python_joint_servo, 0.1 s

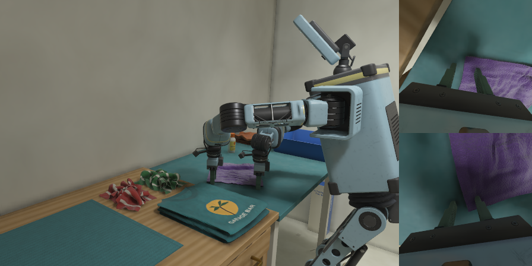R joints 85 -17 -99 74 -113 87 67, 340 160 817, 4 -8 -100, 45 -89 9, 43. L joints 105 39 -115 84 91 -58 -106, 532 249 820, 4 -6 -100, 47 -88 7, 43. Torso joints 465. Base. Camera -267 1374 1381, 60 -76 -24, -78 -62 2
right.servo_j([1.491, -0.290, -1.727, 1.292, -1.975, 1.515, 1.169])
right.gripper.move(0.043)
left.servo_j([1.831, 0.675, -2.014, 1.474, 1.581, -1.011, -1.848])
left.gripper.move(0.043)
torso.move(0.465)
base.move(0.000, 0.000, 0.000)

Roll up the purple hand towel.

right.servo_j([1.482, -0.284, -1.734, 1.288, -1.981, 1.499, 1.163])
right.gripper.move(0.037)
left.servo_j([1.821, 0.664, -2.015, 1.461, 1.576, -1.009, -1.846])
left.gripper.move(0.037)
